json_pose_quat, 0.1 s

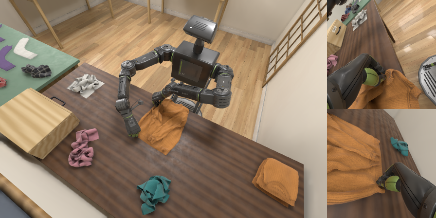R 622 -113 16, 0 0 -100, 50 86 0, 0, tips 13 49 123, 22 48 125, 3 48 125, -13 47 122, -27 49 109. L 340 -110 16, -2 11 -99, -19 98 11, 0, tips 15 -38 124, 21 -51 126, 3 -49 125, -13 -48 122, -28 -49 109. Base. Camera 910 191 886, -51 -23 -83, -48 88 5
{"right": {"position": [0.622, -0.113, 0.016], "rotation": [0.001, 0.260, 0.965, 0.001], "gripper": 0.000, "thumb": [0.013, 0.049, 0.123], "index": [0.022, 0.048, 0.125], "middle": [0.003, 0.048, 0.125], "ring": [-0.013, 0.047, 0.122], "little": [-0.027, 0.049, 0.109]}, "left": {"position": [0.340, -0.110, 0.016], "rotation": [0.003, 0.096, -0.994, -0.055], "gripper": 0.000, "thumb": [0.015, -0.038, 0.124], "index": [0.021, -0.051, 0.126], "middle": [0.003, -0.049, 0.125], "ring": [-0.013, -0.048, 0.122], "little": [-0.028, -0.049, 0.109]}, "base": [0.000, 0.000, 0.000]}

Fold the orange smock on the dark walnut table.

{"right": {"position": [0.621, -0.113, 0.012], "rotation": [-0.001, 0.260, 0.966, -0.001], "thumb": [0.021, 0.088, 0.099], "index": [0.018, 0.024, 0.111], "middle": [0.006, 0.035, 0.118]}, "left": {"position": [0.340, -0.110, 0.013], "rotation": [0.003, 0.096, -0.994, -0.056], "thumb": [0.021, -0.080, 0.100], "index": [0.019, -0.027, 0.114], "middle": [0.005, -0.038, 0.118], "ring": [-0.013, -0.047, 0.122], "little": [-0.028, -0.048, 0.109]}}
